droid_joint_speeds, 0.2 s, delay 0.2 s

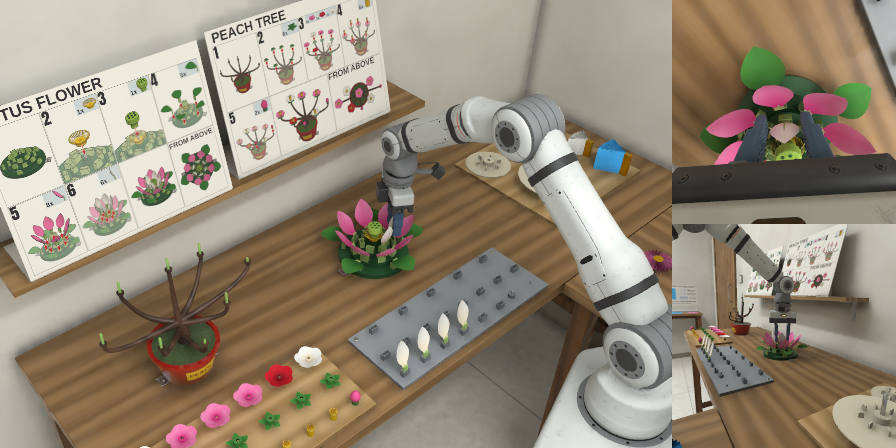R joints 24 48 80 1 52 114, 647 -254 75, 1 1 -100, -66 75 0, 36. Torso joints 453. Camera 59 990 1188, 40 -67 -63, -86 -52 1

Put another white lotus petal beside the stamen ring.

[0.00, -0.14, 0.01, 0.00, 0.12, -0.01, 0.58, 0.001]
